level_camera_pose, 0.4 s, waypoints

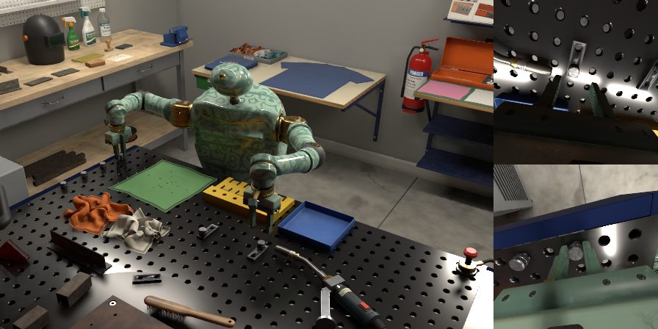R -536 1009 1984, -1 100 0, 56 0 83, 25. L 54 930 1345, -1 100 0, -83 -1 56, 50. Base. Camera 1026, 0 47 88, 100 -1 0
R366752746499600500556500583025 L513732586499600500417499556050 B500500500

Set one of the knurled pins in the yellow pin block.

R366735746499600500556500583012
